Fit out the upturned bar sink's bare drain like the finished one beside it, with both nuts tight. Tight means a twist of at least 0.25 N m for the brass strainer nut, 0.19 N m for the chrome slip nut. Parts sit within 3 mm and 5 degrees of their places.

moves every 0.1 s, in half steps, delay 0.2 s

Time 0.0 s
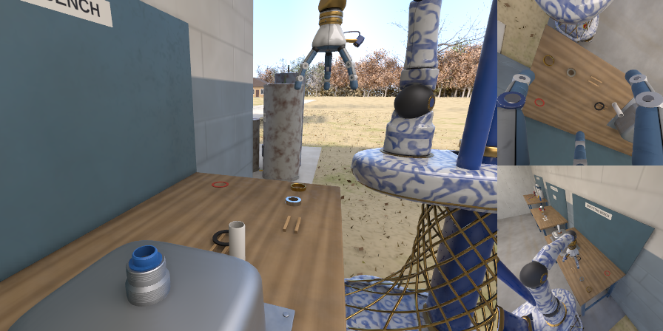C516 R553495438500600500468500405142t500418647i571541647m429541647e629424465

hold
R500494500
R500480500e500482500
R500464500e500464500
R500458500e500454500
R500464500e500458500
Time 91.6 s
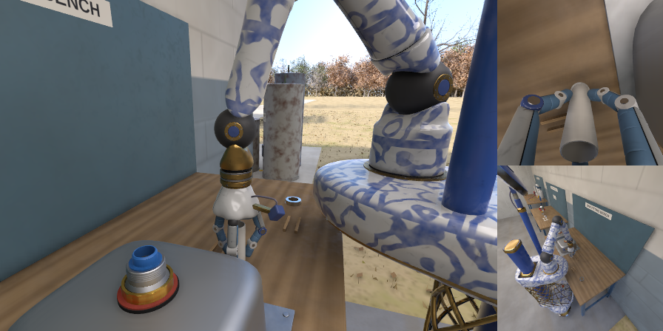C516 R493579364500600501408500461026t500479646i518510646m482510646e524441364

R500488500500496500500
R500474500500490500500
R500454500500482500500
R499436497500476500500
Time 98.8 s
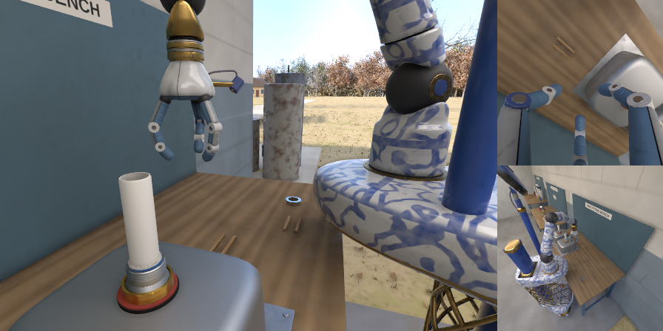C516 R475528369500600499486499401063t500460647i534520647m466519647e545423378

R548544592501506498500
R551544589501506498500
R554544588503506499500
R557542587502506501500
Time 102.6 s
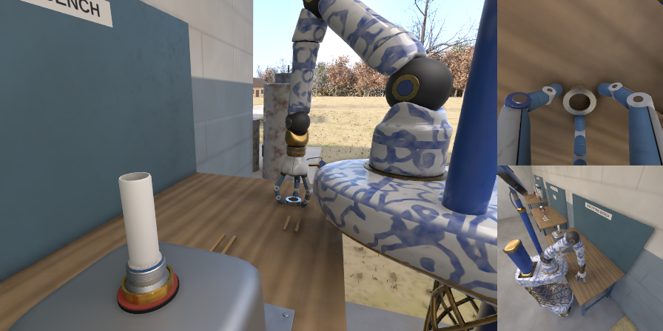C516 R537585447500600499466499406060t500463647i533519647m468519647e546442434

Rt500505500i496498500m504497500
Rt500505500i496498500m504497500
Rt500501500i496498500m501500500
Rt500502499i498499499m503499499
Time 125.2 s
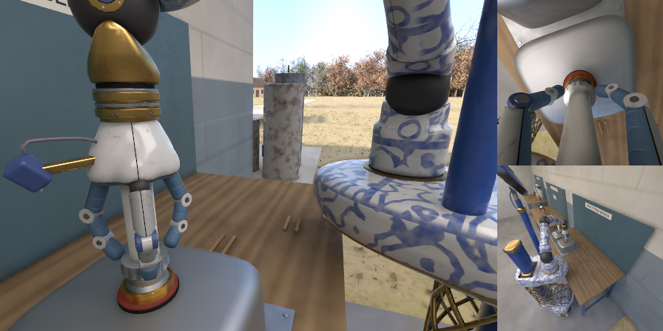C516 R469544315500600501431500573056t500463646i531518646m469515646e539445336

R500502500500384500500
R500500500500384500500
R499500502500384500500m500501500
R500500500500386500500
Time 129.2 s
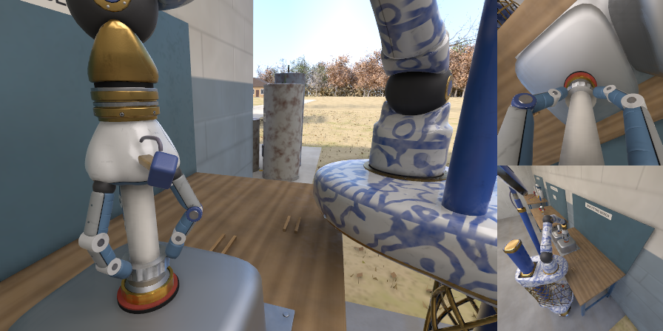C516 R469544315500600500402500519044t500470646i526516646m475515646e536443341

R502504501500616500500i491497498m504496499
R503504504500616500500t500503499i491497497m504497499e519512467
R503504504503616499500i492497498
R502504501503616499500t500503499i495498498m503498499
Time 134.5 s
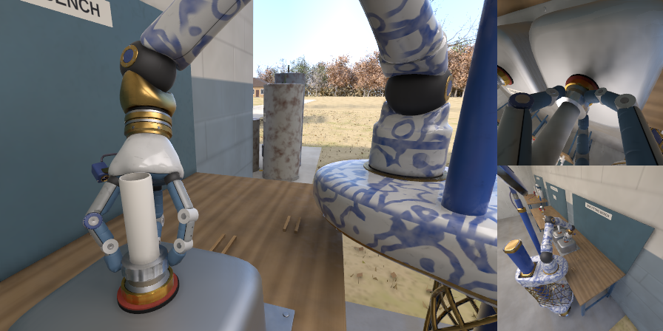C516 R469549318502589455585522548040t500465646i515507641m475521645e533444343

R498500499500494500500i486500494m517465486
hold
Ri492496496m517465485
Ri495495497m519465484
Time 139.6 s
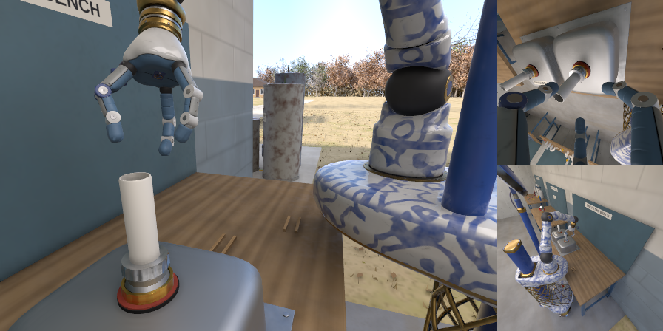C516 R468515335502589455585522548075t500455646i539523646m461523646e543430355

done
